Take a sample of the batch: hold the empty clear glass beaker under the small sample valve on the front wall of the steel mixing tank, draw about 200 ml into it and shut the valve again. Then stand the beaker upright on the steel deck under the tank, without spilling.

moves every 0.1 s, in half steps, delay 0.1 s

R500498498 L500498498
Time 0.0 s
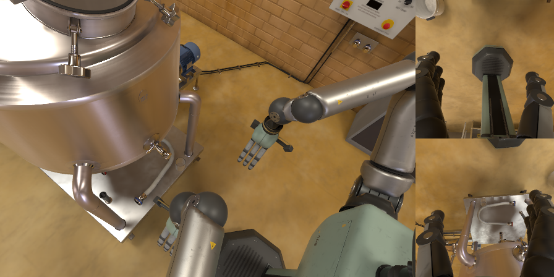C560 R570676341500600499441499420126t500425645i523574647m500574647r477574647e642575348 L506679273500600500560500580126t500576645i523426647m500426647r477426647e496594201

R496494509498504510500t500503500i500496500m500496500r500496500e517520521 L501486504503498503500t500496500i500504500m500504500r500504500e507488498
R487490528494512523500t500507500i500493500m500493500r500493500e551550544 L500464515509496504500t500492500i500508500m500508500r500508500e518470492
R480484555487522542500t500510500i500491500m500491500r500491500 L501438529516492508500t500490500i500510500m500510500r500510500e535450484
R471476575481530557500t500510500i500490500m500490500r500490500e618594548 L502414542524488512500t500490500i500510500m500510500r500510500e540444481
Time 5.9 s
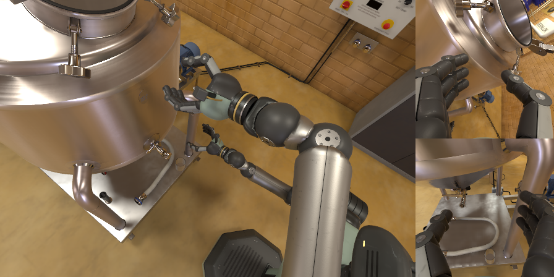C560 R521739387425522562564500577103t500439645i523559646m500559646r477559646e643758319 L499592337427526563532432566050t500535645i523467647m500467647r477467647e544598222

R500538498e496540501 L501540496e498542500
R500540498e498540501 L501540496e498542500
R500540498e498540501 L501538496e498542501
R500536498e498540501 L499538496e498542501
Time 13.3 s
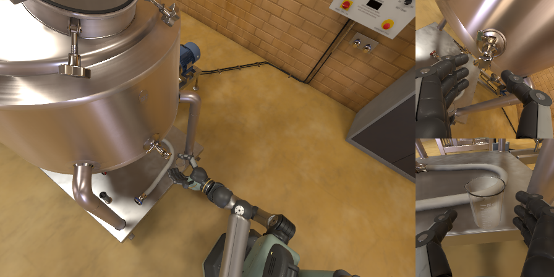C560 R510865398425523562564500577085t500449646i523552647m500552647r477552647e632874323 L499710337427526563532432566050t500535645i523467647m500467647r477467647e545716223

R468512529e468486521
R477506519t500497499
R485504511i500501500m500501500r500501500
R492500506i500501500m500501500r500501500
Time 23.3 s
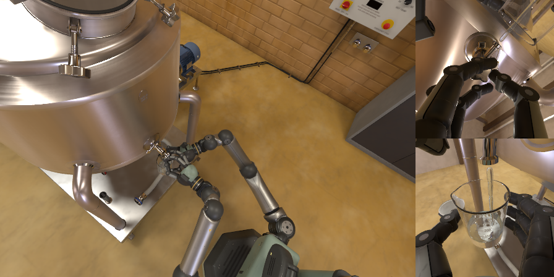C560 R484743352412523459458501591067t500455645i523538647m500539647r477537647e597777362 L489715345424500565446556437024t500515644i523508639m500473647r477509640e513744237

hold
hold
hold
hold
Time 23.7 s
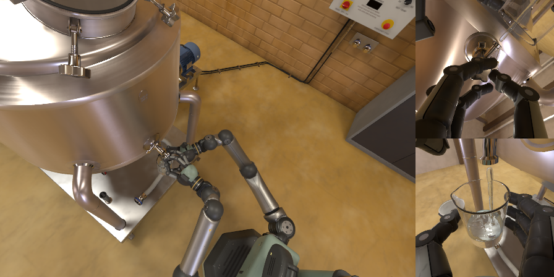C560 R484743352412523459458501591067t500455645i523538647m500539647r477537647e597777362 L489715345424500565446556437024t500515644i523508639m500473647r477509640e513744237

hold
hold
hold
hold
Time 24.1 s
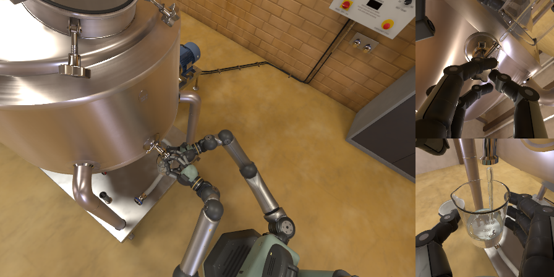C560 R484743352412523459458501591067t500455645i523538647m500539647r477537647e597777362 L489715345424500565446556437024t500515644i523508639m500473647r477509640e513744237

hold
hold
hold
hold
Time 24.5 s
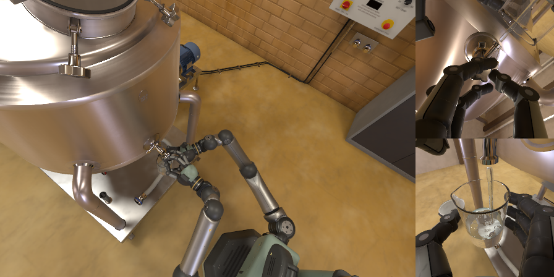C560 R484743352412523459458501591067t500455645i523538647m500539647r477537647e597777362 L489715345424500565446556437024t500515644i523508639m500473647r477509640e513744237

hold
hold
hold
hold
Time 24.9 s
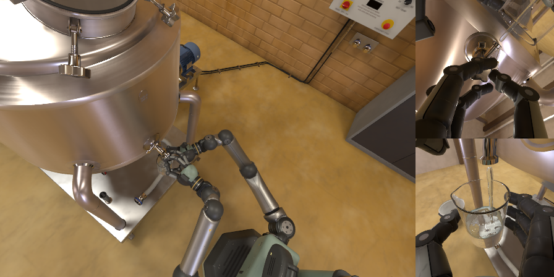C560 R484743352412523459458501591067t500455645i523538647m500539647r477537647e597777362 L489715345424500565446556437024t500515644i523508639m500473647r477509640e513744237

hold
hold
hold
hold
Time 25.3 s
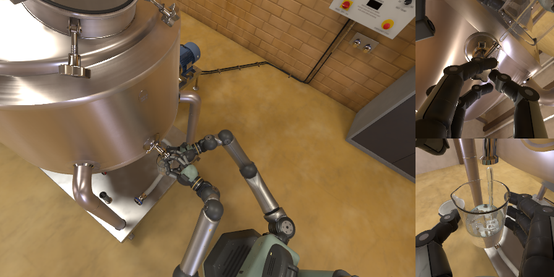C560 R484743352412523459458501591067t500455645i523538647m500539647r477537647e597777362 L489715345424500565446556437024t500515644i523508639m500473647r477509640e513744237

hold
hold
hold
hold
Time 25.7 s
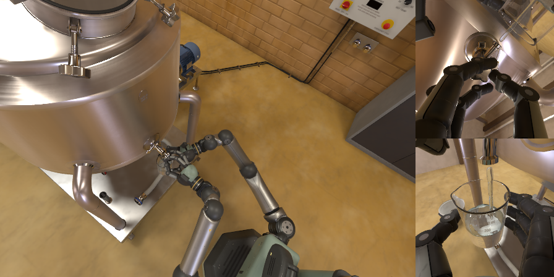C560 R484743352412523459458501591067t500455645i523538647m500539647r477537647e597777362 L489715345424500565446556437024t500515644i523508639m500473647r477509640e513744237

hold
hold
hold
hold
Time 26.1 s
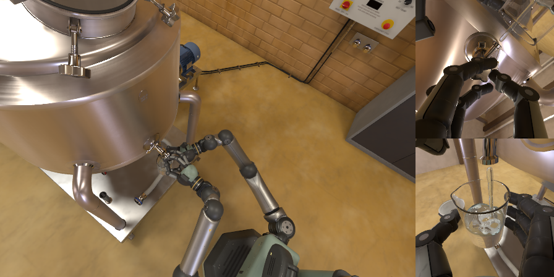C560 R484743352412523459458501591067t500455645i523538647m500539647r477537647e597777362 L489715345424500565446556437024t500515644i523508639m500473647r477509640e513744237

hold
hold
hold
hold
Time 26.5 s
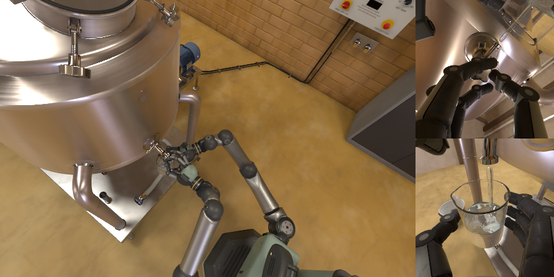C560 R484743352412523459458501591067t500455645i523538647m500539647r477537647e597777362 L489715345424500565446556437024t500515644i523508639m500473647r477509640e513744237

hold
L514492510481502520500
L514492510454502542500
L514492510436502558500
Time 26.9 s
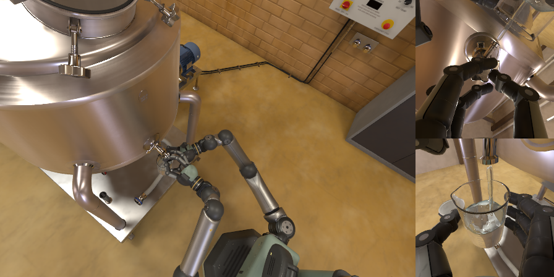C560 R483743352412523459458501591067t500455645i523538647m500539647r477537647e597777362 L489715345424500565439536429023t500514643i523508639m500473647r477509640e514742236

L515490508425502568500
L515490508420502572500e531460483
L514492510417502576500e535458484
L516494510415502575500
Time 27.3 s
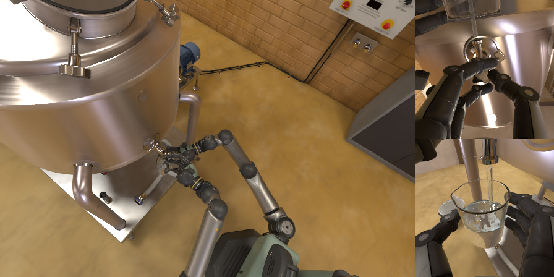C560 R484743352412523459458501591067t500455645i523538647m500539647r477537647e597777362 L488714345424499565441460430024t500514643i523508639m500473647r477509640e519734231

L516498510415502575500
L514500510413502575500
L514502510412500577500
L513504507415500575500
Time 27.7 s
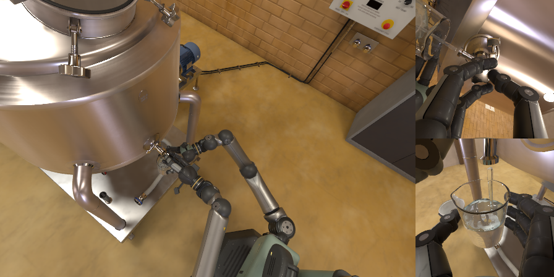C560 R484743352411523459459501591067t500455645i523538647m500539647r477537647e597777362 L489713346424499565480405475024t500514643i523508639m500472647r477509640e526727228

L511506507413500575500e541472492
L509508504412500577500e543472492
R502496499 L508508502413500575500e541476492
L506508500418500570500e539480493
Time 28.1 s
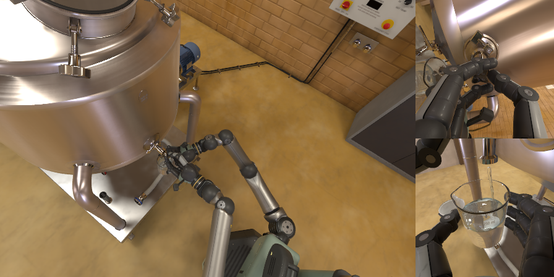C560 R484743352411523459458501591067t500455645i523538647m500539647r477537647e597777362 L490713347425499566527408529024t500513643i523508639m500472647r477509640e533723227

L503508497426500564500e536482495
L500506494442498551500
R499496496 L498506491458498537500
L498506491476500523500
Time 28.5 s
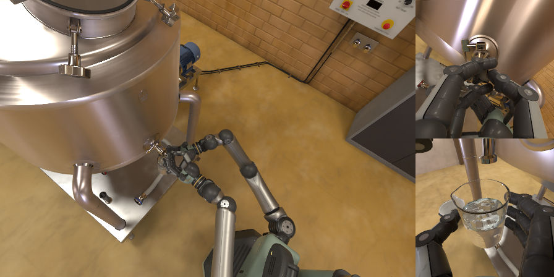C560 R484743352411523459458501591067t500455645i523538647m500539647r477537647e597777362 L491713347425499566558452566025t500513643i523508639m500471647r477509640e542718225

Lt500474486m500526492
R502498499 L500506494
hold
L499498496500500500500
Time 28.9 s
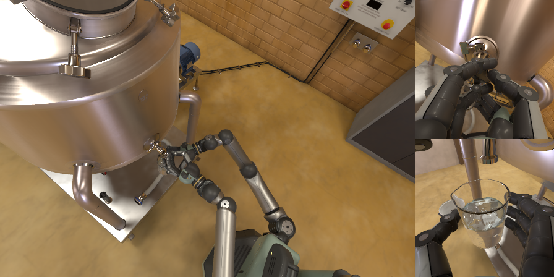C560 R484743352411523459458501591067t500455645i523538647m500539647r477537647e597777362 L491713347425499566560456567025t500514643i523508639m500470647r477509640e542718225

R499496498 L499498496
hold
R501496496
L501498496500500500500
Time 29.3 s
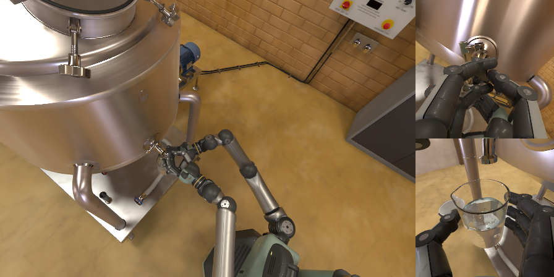C560 R484743352411523459458501591067t500455645i523538647m500539647r477537647e597777362 L491713347425499566559454567025t500512643i523508639m500469647r477509640e542718225

hold
Lt500477486m500529491
hold
L501498496500500500500
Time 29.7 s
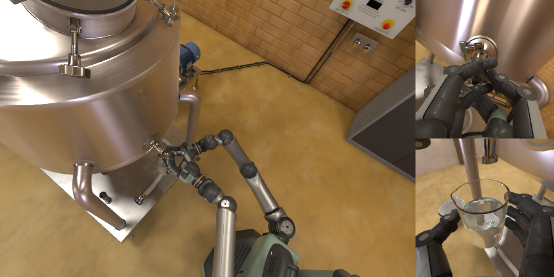C560 R484743352411523459458501591067t500455645i523538647m500539647r477537647e597777362 L491713348425500566558453566025t500511643i523508639m500469648r477509640e542718226

hold
hold
L501498496
hold
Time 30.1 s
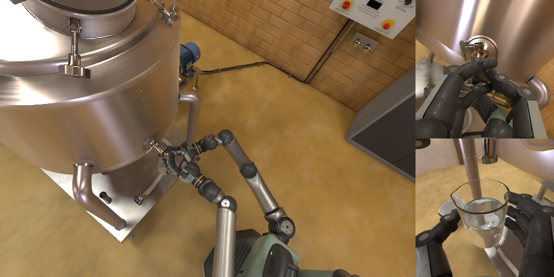C560 R484743352411523459458501591067t500455645i523538647m500539647r477537647e597777362 L491713348425500566558452566025t500511643i523508639m500468648r477509640e542718226

R501500496 Lt500487494m500517496
R501504496 Lt500499500m500502500
R503506497 Lt500501500i500499500m500500501
Lm500500501r500499500
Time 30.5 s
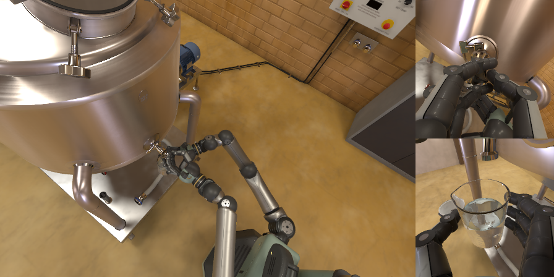C560 R484745352411523459458501591067t500455645i523538647m500539647r477537647e597778363 L491713348425500566558453566028t500513644i523508639m500466648r477509640e542718226

R500498498 Lt500500499i500498500m500500499r500498500
Lt500501499i500498500m500500499r500497500
Lt500504500i500495501m500496499r500495501
Lt500511501i500483505m500493499r500481505
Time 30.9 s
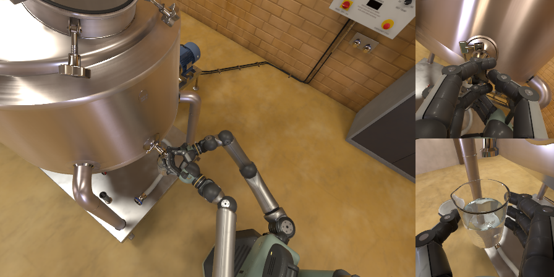C560 R484745352411523459458501591067t500455645i523538647m500539647r477537647e597778363 L491713348425500566558453566032t500515643i523506639m500465648r477506639e542718226

Lt500515501i500476506m500492499r500473506
L499496498t500515501i500473505m500491499r500464506
Lt500514501i500477503m500491500r500457504
Lt500511501i500480502m500491500r500460503
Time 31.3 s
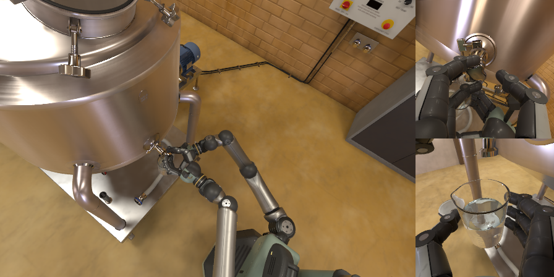C560 R484745352411523459459501591067t500455645i523538647m500539647r477537647e597778363 L492714348425500566559453566058t500530644i523477646m500455647r477478644e542718226

R501498496502500500500 L494494492i500487501m500495500r500462498
L502498499m500499500r500495500
R502498500 L502498499m500501500r500510501
R500500498500502500500 L502502492499500498500m500502500r500516502
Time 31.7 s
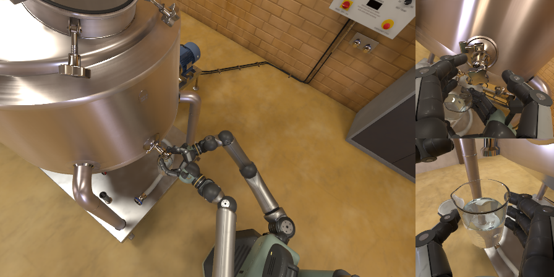C560 R484745352411523460459500591067t500455645i523538647m500539647r477537647e597779363 L491713348425500566558453566069t500537645i523465647m500450647r477451645e542718226

R501506496 L502506486497500495500m500503500
R503516495500504500500 L507504481496500493500m500503500
R506524493500506500500 L514500479495500488500m500503500
R506538491500508498500 L522494477492498483500m500503500e501498496
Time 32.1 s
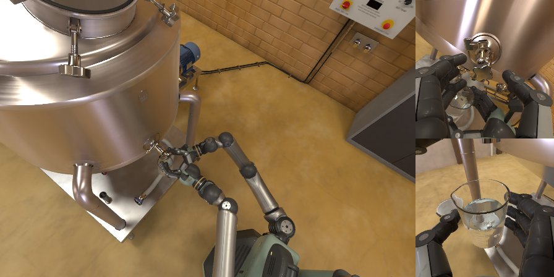C560 R485749352410523462461500592067t500455645i523538647m500539647r477537647e599784365 L492714345425506566556452568066t500537645i523465647m500453647r477464647e542717223

R506550491502510499500 L525490473488498481500m500503500e500502502
R505566497502512499500 L522486477491498477500m500503500e506502508
R503580503500512498500 L518480480498496475500m500503500
R499586510500518500500 L519474482500494475500m500504500
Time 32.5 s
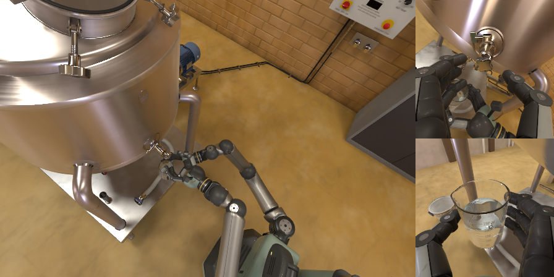C560 R486761351408524469468500595067t500455645i523538647m500539647r477537647e601793367 L497712340426520564547448571063t500537645i523465647m500456647r477464647e543717223

R494586515502526500500 L519470482500494475500
R491586518502532499500 L517470482500494475500m500503500
R488590522500536498500 L515470481502494478500m500503500
R485592527500536500500e510578484 L515474483501494480500m500503500
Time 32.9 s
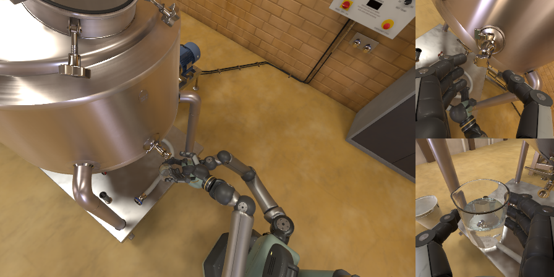C560 R484783356404525493492500600067t500455645i523538647m500539647r477537647e608813368 L501706337429535561532439573059t500537645i523465647m500460647r477464647e551717229

R484594531500534500500e492598465 L512478485500496484500m500503500
R480592536500532498500e482606450 L509486490501498488500m500503500
R479592542502532499500e483600444 L504490493502498492500
R479584550502532500500e497576456 L503494495
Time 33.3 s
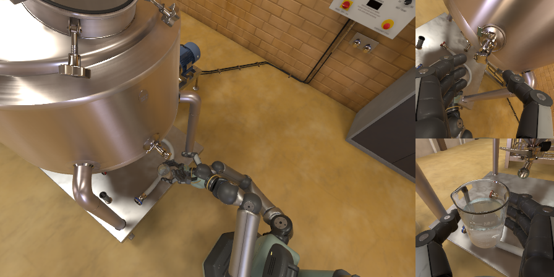C560 R479804365405526517517500598067t500455645i523538647m500539647r477537647e606834358 L503703335432542560524436573056t500537645i523465647m500463647r477464647e557718235

R477582556500528500500e509550473
R476574564500524500500e509526488
R475570568502522500500e504512493 Le502500500
R473564574502520500500e495504495
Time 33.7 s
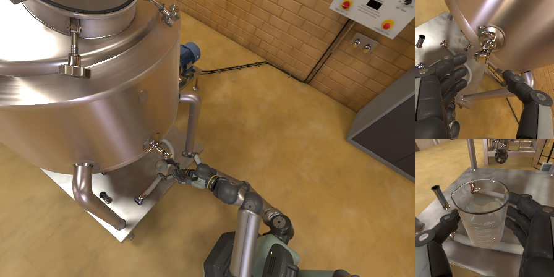C560 R474822380410527535536500593067t500455645i523538647m500539647r477537647e608842355 L503703335432542560524436573056t500537645i523465647m500464647r477464647e558719235

R473556576501518502500e485498494
R472556578501520502500e477494492
R473560576502522500500
R474564572502520500500
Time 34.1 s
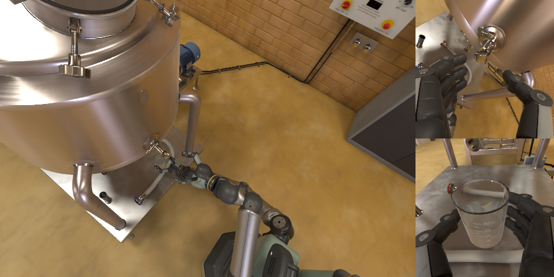C560 R469836397416527548550500587067t500455645i523538647m500539647r477537647e603841353 L503703335431542560524436573056t500537645i523465647m500464647r477464647e558718234

R476570564500516502500
R479570548
R484570531502504500500e471494484
R489564518
